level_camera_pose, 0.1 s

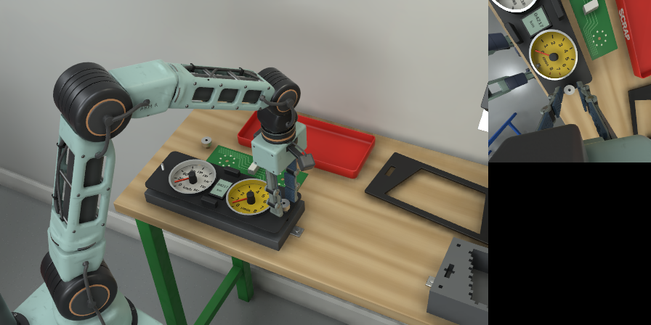R -22 1102 997, 0 100 0, 64 0 77, 36. Base. Camera 1163, -6 70 71, 100 9 0
R495775499500600500564500577036 B500500500

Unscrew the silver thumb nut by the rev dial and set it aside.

R495775499500600500592500539036
